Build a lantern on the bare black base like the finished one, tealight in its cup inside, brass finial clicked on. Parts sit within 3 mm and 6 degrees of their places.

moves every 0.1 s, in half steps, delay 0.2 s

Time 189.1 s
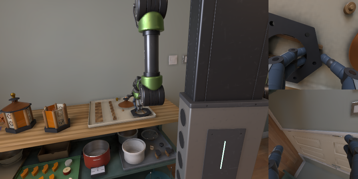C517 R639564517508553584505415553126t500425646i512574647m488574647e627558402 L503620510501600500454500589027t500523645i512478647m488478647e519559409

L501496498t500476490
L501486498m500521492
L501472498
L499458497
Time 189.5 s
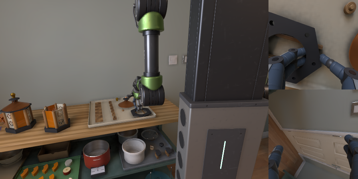C517 R639564517508553584505415553126t500425646i512574647m488574647e627558402 L503620510501600500454501589025t500521644i512479646m488478646e519559409

L499454497
L499464497
L501476498
L501488498
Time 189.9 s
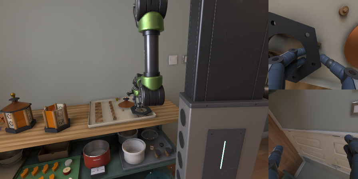C517 R639564517508553584505415553126t500425646i512574647m488574647e627558402 L503615510500600500455500589025t500521644i512479646m488478646e519559408

hold
hold
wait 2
L499498497
L497500498
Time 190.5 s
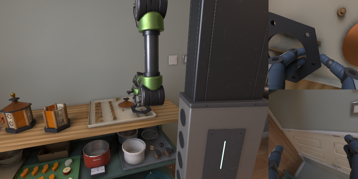C517 R639564517508553584505415553126t500425646i512574647m488574647e627558402 L503613510500600500454500589025t500521644i512479646m488478646e519559408

hold
hold
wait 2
L499474497
L496450495
